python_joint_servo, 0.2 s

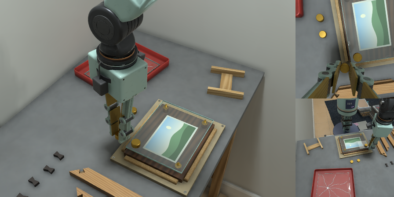R joints 2 45 101 0 33 -74, 825 -24 101, 1 0 -100, -95 31 -1, 24. Torso joints 168. Camera 456 507 808, 35 -65 -68, -87 -49 2
arm.servo_j([0.030, 0.785, 1.764, -0.005, 0.581, -1.285])
arm.gripper.move(0.024)
torso.move(0.168)

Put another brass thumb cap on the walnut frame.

arm.servo_j([0.036, 0.751, 1.849, -0.008, 0.547, -1.629])
arm.gripper.move(0.001)
